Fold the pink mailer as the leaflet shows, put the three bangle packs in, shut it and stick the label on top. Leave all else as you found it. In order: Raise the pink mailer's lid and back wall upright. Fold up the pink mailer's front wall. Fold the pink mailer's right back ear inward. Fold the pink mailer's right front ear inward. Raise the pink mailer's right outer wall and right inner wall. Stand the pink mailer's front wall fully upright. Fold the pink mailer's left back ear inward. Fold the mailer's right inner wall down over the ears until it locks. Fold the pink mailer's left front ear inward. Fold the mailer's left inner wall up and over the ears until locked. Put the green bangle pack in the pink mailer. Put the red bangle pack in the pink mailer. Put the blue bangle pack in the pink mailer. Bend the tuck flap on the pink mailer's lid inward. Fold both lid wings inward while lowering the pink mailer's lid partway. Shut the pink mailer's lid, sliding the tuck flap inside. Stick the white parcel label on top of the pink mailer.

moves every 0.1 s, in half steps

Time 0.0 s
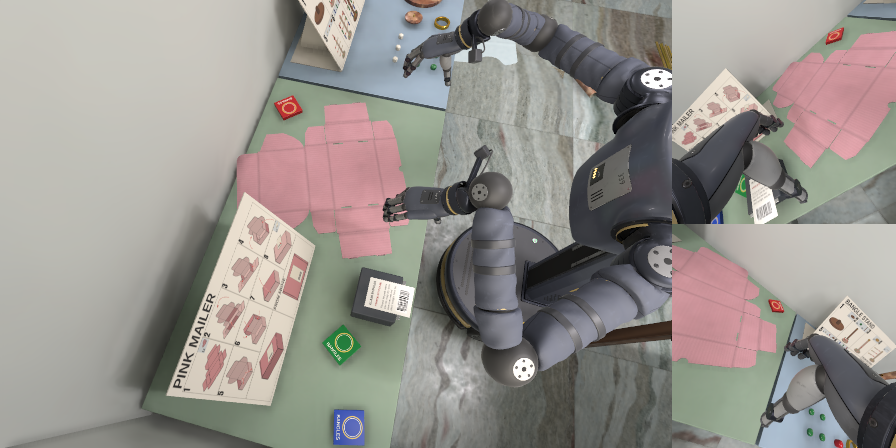C568 R564692438500600500405500530096t515488623i521606624m504606625r487607622l472604602e645684471 L546695336500600500595500470096t515512623i521394624m504394625r488393622l472396602e580679255

hold
R500496500 L500496500
R500484500e500486500 L500486500e500486500
R500470500e500470500 L500470500e500470500
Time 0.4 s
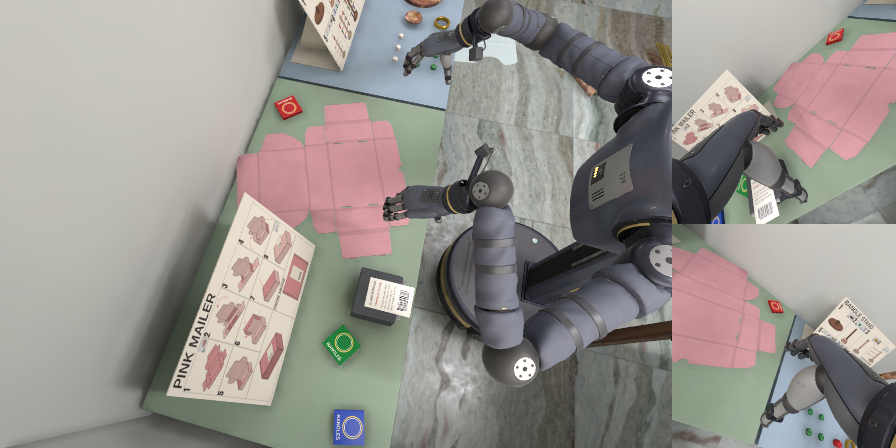C568 R564690438500600500405500530096t515488623i521606624m504606625r487607622l472604602e645683471 L546693336500600500595500470096t515512623i521394624m504394625r488393622l472396602e580678255

R500458500e500460500 L500458500e500460500
R503450499e498454499 L503450499e499454502
R500448500e498452499 L502448501e499452502
R500452500e498454499 L500452500e499454502
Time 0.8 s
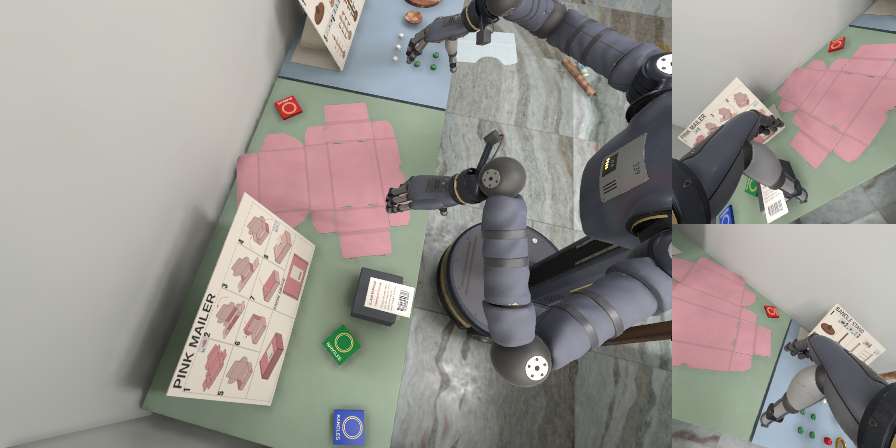C568 R564679439500600500405500530096t515488623i521606624m504606625r487607622l472604602e644673471 L546682336500600500595500470096t515512623i521394624m504394625r488393622l472396602e580668255

R500456500e500456500 L500454500e500456500
R501456498e500456500 L500454500e500456500
R501456498e500456500 L500456500e500456500
R500458500e502458501 L500458500e501458498
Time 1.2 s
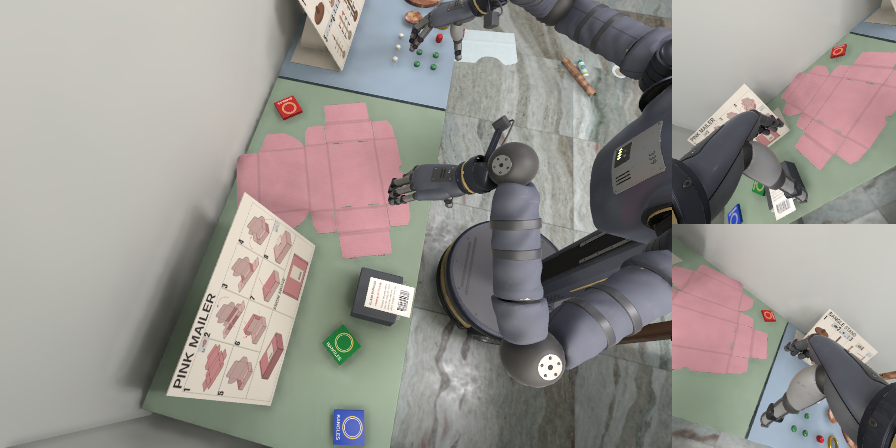C568 R564669438500600500405500530096t515488623i521606624m504606625r487607622l472604602e644663471 L546672336500600500595500470096t515512623i521394624m504394625r488393622l472396602e580658255

R500458500e500456500 L500458500e501456498
R500458500e502456501 L500458500e501456498
R500462500e503460502 L501464498e502460497
R502476501e503470502 L501476498e502470497
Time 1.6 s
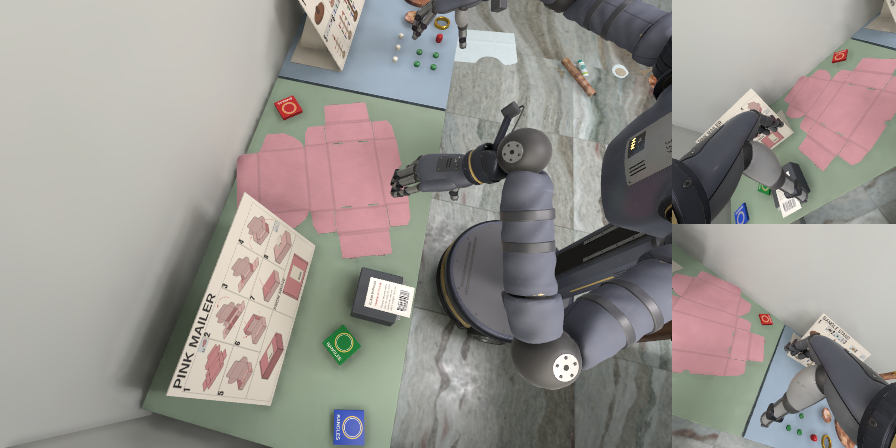C568 R564661438500600500405500530096t515488623i521606624m504606625r487607622l472604602e644654471 L546663336500600500595500470096t515512623i521394624m504394625r488393622l472396602e580648255

R502490501e503486502 L500490500e501486498
R500498500
hold
hold
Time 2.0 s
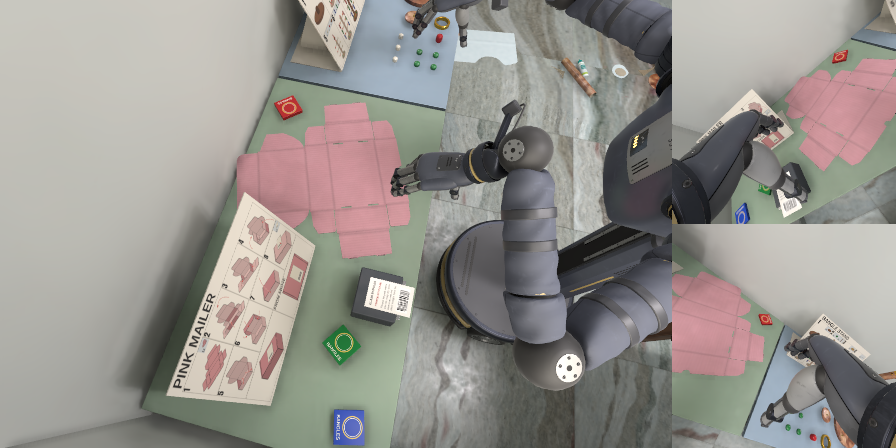C568 R564660438500600500405500530096t515488623i521606624m504606625r487607622l472604602e645652472 L546663336500600500595500470096t515512623i521394624m504394625r488393622l472396602e580647255

R500498500
R503504502 L505500503500502500500
R517534510498504499500 L524512519498514503500
R531566519499506497500 L543526538494526506500
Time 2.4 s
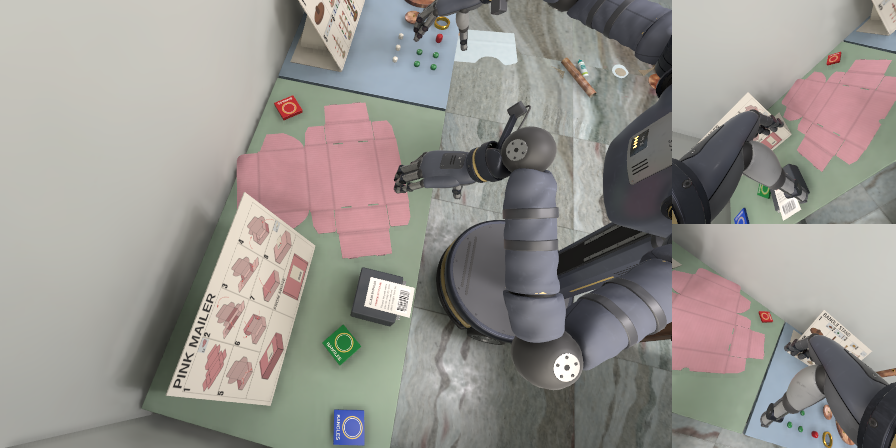C568 R566666440501600499405501532096t515488623i521606624m504606625r487607622l472604602e647654472 L549665338498600499593501463096t515512623i521394624m504394625r487393622l472396602e580647255

R539580524498508496500 L553532548492530509500
R539582524498508496500 L551532552492530509500
R539582521499508495500 L541532555493530508500
R539582521499508495500 L530532558493530508500
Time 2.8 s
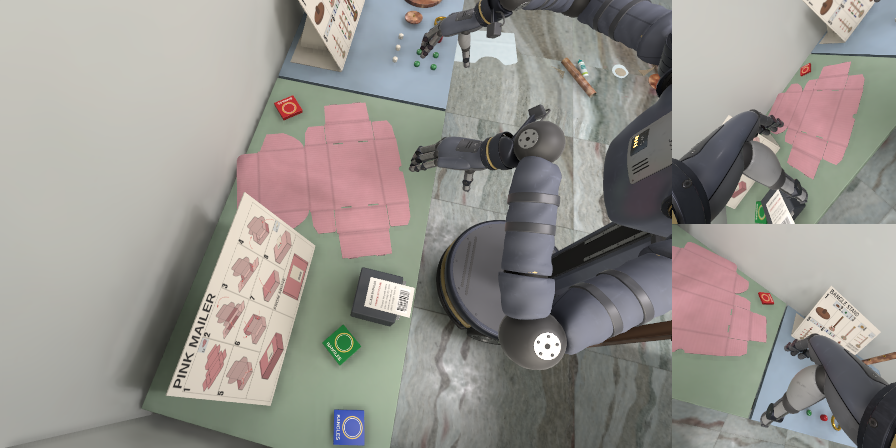C568 R575684445504600498407505538096t515488623i521606624m504606625r487607622l472604602e659661476 L559672350491599494582504443096t515512623i521394624m504394625r488393622l472396602e577651261

R539582521498508496500 L529532560493532508500
R536574522499506497500 L534532563493532508500
R523544512499504497500 L541534564495530509500
R507514504 L543536561495530509500e491512546
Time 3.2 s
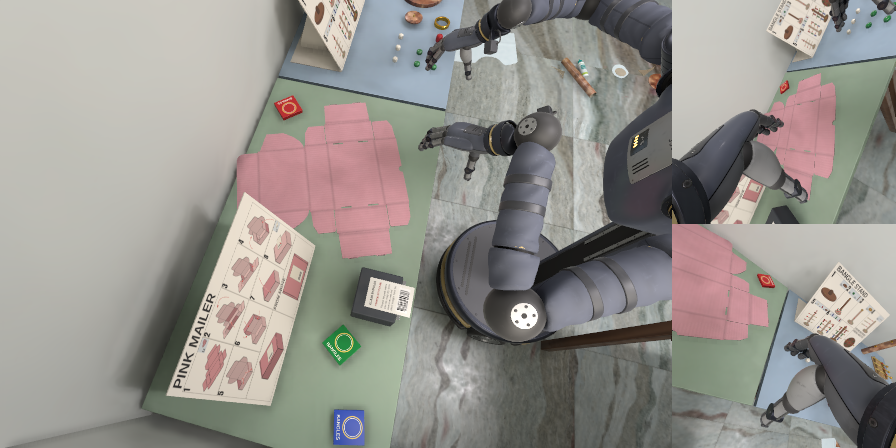C568 R581696448506600497409507541096t515488623i521606624m504606625r487607622l472604602e670664478 L565678363484598492568505427096t515512623i521394624m504394625r488393622l472396602e574655272

L546538556493530508500
L551538554494530506500
L557538553494532506500
L559536552495532509500
